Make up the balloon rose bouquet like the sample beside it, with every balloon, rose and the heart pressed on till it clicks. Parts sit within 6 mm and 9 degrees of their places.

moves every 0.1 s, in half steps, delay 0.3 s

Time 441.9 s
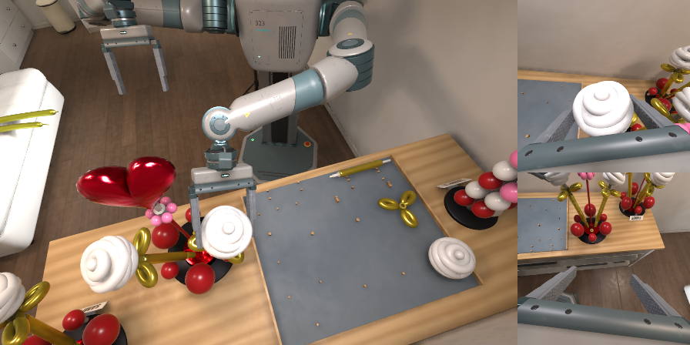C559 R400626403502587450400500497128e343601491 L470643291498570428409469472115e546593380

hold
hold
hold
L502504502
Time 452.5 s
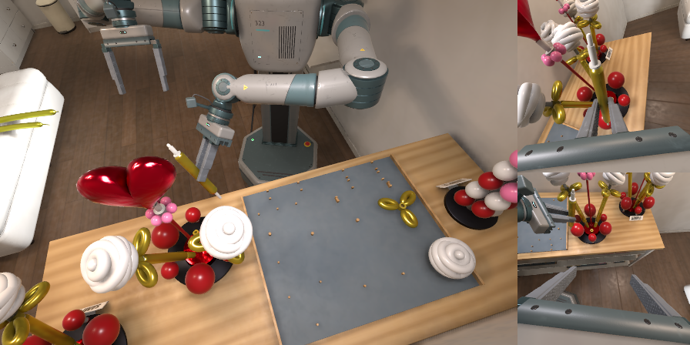C559 R400625403502587450400500497128e343601491 L441654339459565437439532573021e555604376

L475590457479498526500
L495576469
L504546484
hold
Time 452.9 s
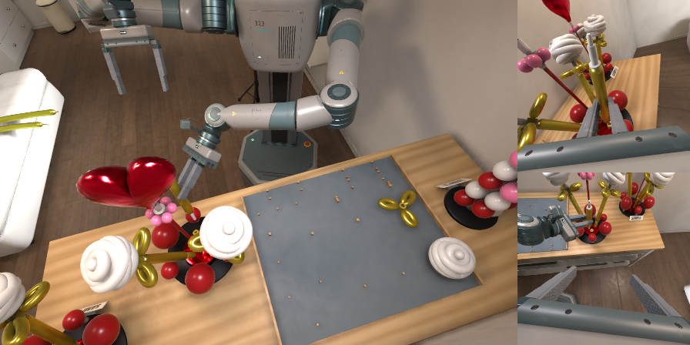C559 R400626403502587450400500497128e343601491 L426667329449545426431530566021e545622377

hold
hold
hold
hold
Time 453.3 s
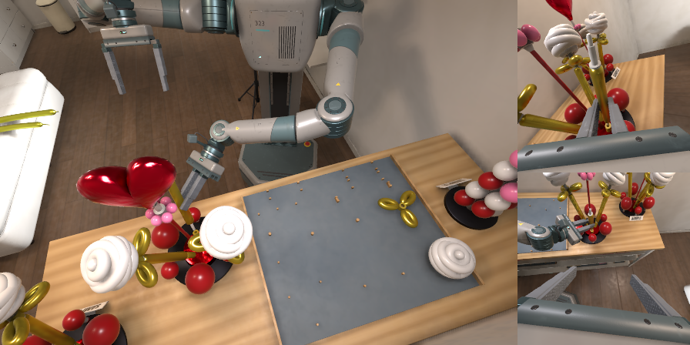C559 R400625403502587450400500497128e343601491 L425675326447540425430529565021e545633378

hold
L506498503
L506496501
hold
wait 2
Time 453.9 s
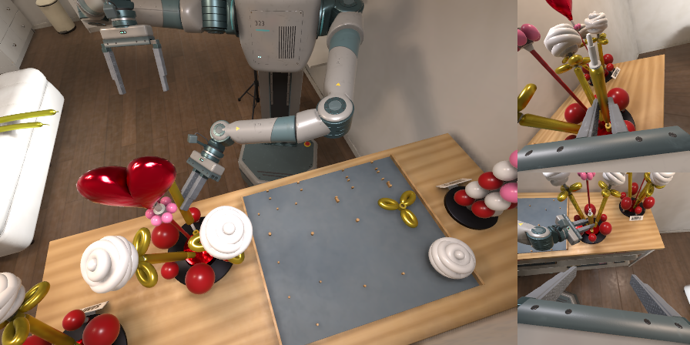C559 R400625403502587450400500497128e343601491 L425675326448540425430529565021e545633378

L502504500
L502510498498500502500
L502516496
L504516496
L505516494
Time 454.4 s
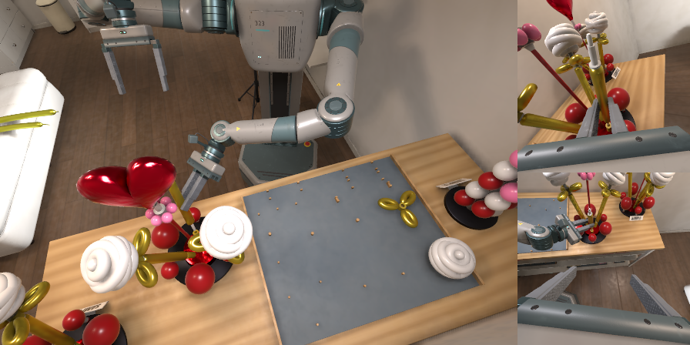C559 R400625403502587450400500497128e343601491 L426675326448540425430529565021e545633378

L505516494
L504512496
hold
hold
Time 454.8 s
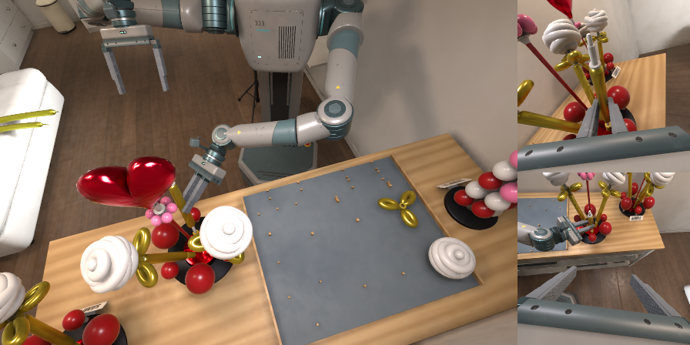C559 R400625403502587450400500497128e343601491 L426679325447539425430529565021e546637378

hold
L504510496e496502502
L505522492
L505528491
L505524492
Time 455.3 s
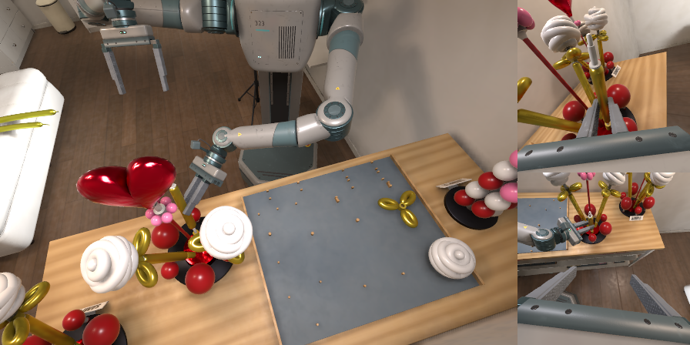C559 R400625403502587450400500497128e343601491 L426680324447539425430529565021e546638379

L504516496
L504506500500500500518
hold
L502498500
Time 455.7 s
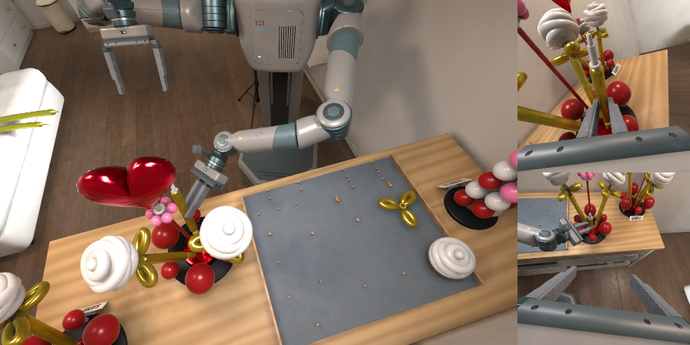C559 R400625403502587450400500497128e343601491 L426684323447539425430529565021e545639379

hold
L504496502
L512490517
L526480535500500500527
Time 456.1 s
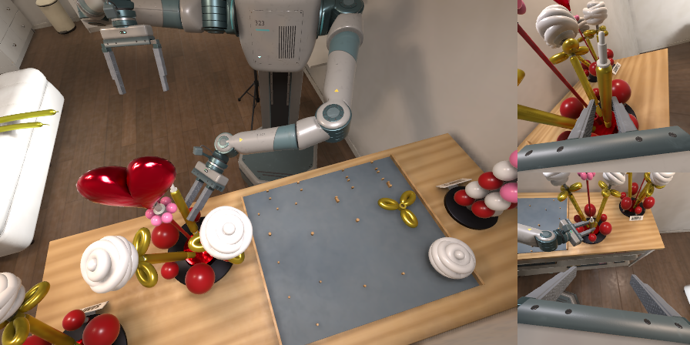C559 R400625403502587450400500497128e343601491 L427685323447539425430529565039e546640379

L545466561502494502500e535484490
L563456582506488503500
L578450593510484503500
L588452596514480502500e541480491
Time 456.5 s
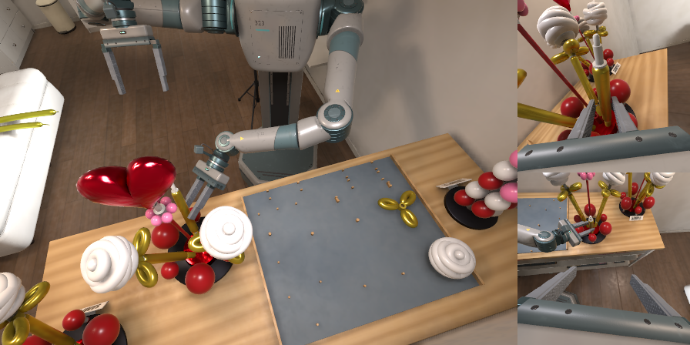C559 R400625403502587450400500497128e343601491 L428684325447540425430529565053e547640379

L601458590516478502500e541484493
L612466581516476502500e545484493
L626478564516474504500e559494495
L633486551516474504500
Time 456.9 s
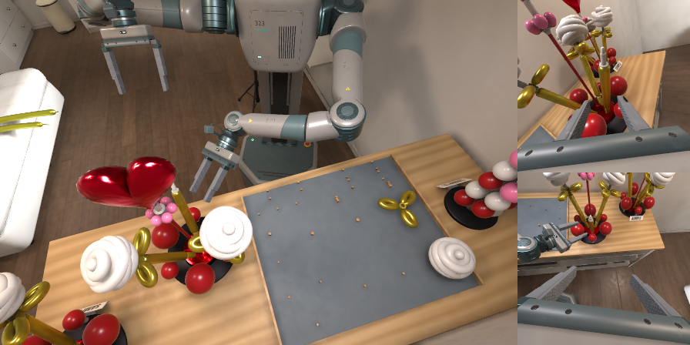C559 R400625403502587450400500497128e343601491 L440677339453542423424525560066e555637377

L641500534516474504500
L643510518516474502500e590514504
L645520500514476502500e600512509
L642526488514476502500e609508512
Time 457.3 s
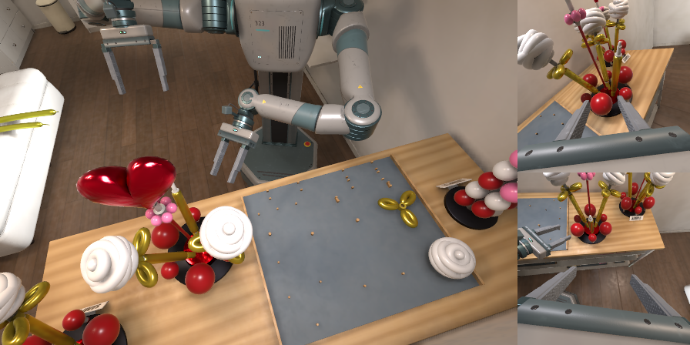C559 R400625403502587450400500497128e343601491 L459672351462548421416519551066e565635376

L643532482514478504500e616514521
L641534478514478504500e620514527
L639536477514478504500e619514533
L640534475512480501500e618506539
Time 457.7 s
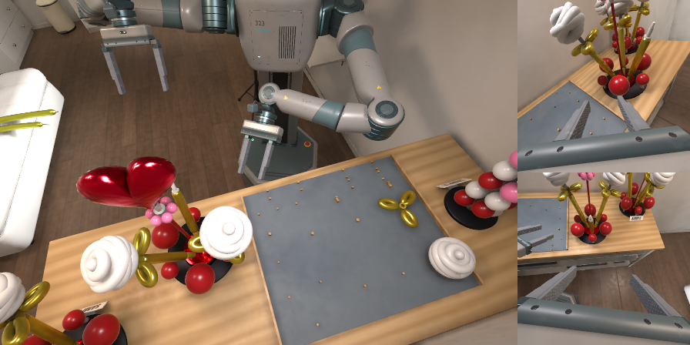C559 R400625403502587450400500497128e343601491 L483675352472555421410513541066e581637377

L639534477512480501500e618506545
L639534477512480501500e615500549
L637534477514480504500e613496555
L637534477514480504500e608496560
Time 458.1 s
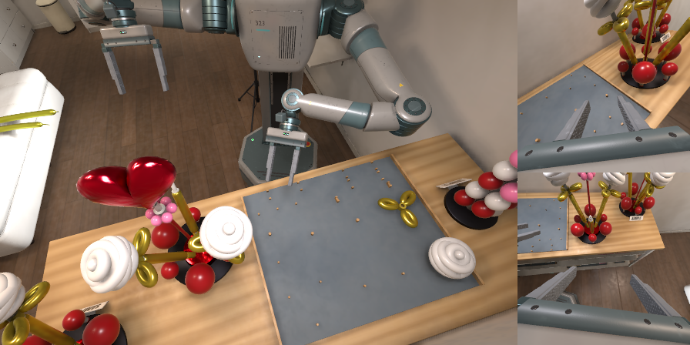C559 R400625403502587450400500497128e343601491 L509681348482561423405508529066e607639384

L637534477514478504500e604490562
L639534477512478501500e597492565
L639534477512480501500e589486566
L637532477512480501500e585486568
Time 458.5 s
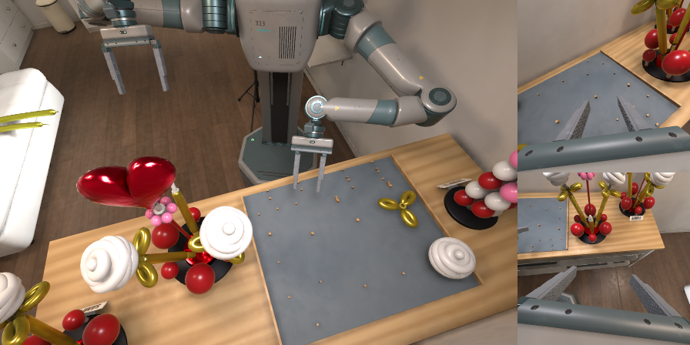C559 R400625403502587450400500497128e343601491 L532687343490567426402505518066e626639394

L637534479512480503500e579484569
L637532479512480503500
L637534479512480503500
L637532477512480503500
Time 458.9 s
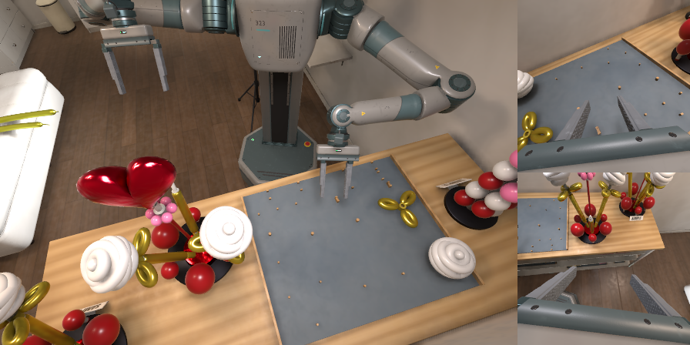C559 R400625403502587450400500497128e343601491 L555693339497572430400503507066e641636406

L635532479512480503500
L637532479514480504500e542482553
L635534481514480502500e537480546
L635532479512480501500e530482540
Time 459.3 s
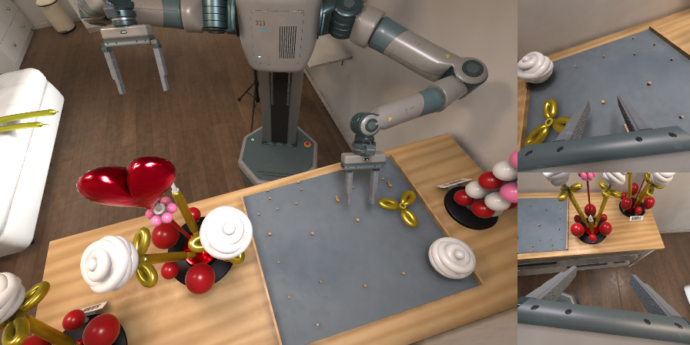C559 R400625403502587450400500497128e343601491 L576699336503576435400501496066e650635415

L633532481512480501500
L629530480512480503500
L608526484510482503500
L582518489508486501500
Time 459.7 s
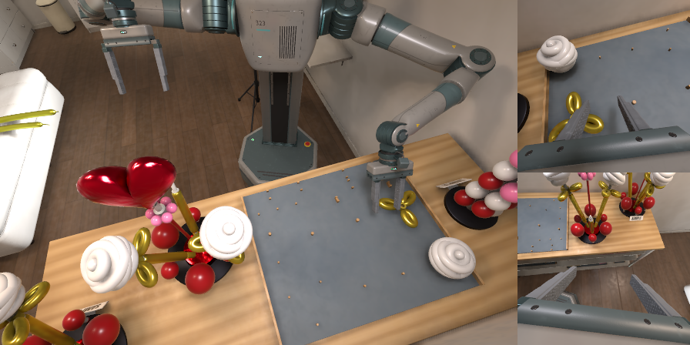C559 R400625403502587450400500497128e343601491 L601706332510581443401500483066e658631426

L547510495
L520502498
hold
hold
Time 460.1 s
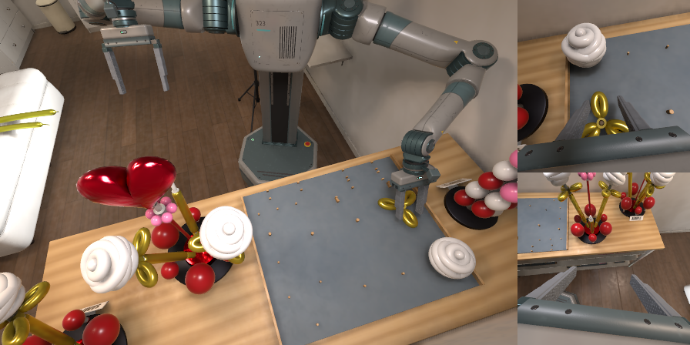C559 R400625403502587450400500497128e343601491 L618710329513585448403500475066e660631429

hold
hold
L498498502
L496498502
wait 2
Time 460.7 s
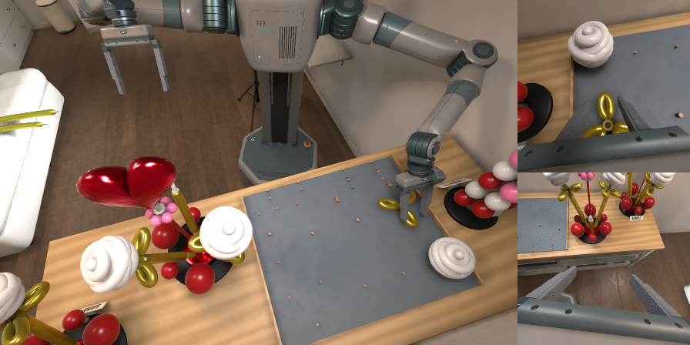C559 R400625403502587450400500497128e343601491 L621710329514585449404500473066e660631429

hold
L500512502
L500524502
L500536502
L500536502
